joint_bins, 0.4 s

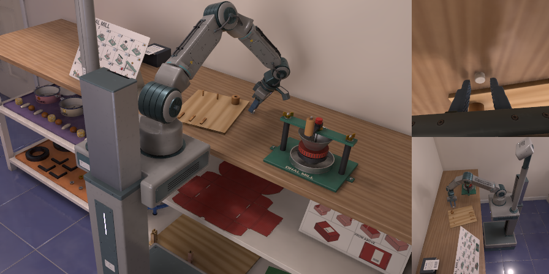R joints -5 54 -27 89 52 63 37, 610 -34 28, -5 41 -91, -99 -11 0, 32. Torso joints 592. Base. Camera -876 -844 929, 69 49 -53, 60 -80 4

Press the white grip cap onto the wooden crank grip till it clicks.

126 132 124 127 133 129 125 74 128 128 128 128
